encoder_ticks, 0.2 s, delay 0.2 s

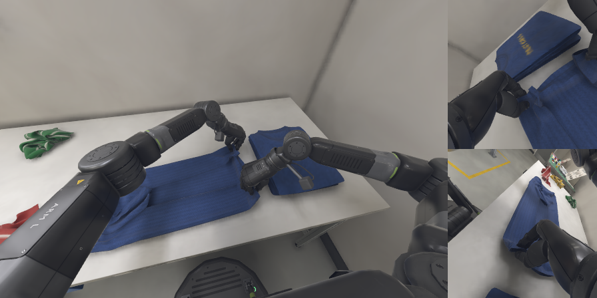R joints 59 64 -70 122 96 -58 -42, 334 -170 856, 0 0 -100, 0 100 0, 2, tips 15 30 124, 21 47 124, 5 47 125, -13 47 122, -28 49 109. L joints 79 -7 -82 45 98 -58 -44, 534 -163 856, 0 0 -100, -5 100 0, 1, tips 15 -33 124, 21 -49 125, 4 -49 126, -12 -47 122, -27 -49 110. Torso joints 275. Base. Head -12 45. Camera 99 -19 1364, 65 -14 -74, -21 -98 1
2717,2781,1249,3435,3135,1386,1568,2,15,30,124,21,47,124,5,47,125,-13,47,122,-28,49,109,2942,1973,1118,2562,3158,1388,1551,1,15,-33,124,21,-49,125,4,-49,126,-12,-47,122,-27,-49,110,275,0,0,2048,1912,2560

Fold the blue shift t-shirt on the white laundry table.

2743,2771,1261,3458,3138,1364,1613,0,20,67,108,19,27,114,6,36,119,-13,47,122,-28,49,109,2970,2005,1108,2609,3177,1378,1576,0,19,-70,106,19,-29,115,5,-37,119,-12,-47,122,-27,-49,110,275,0,0,2048,1912,2560
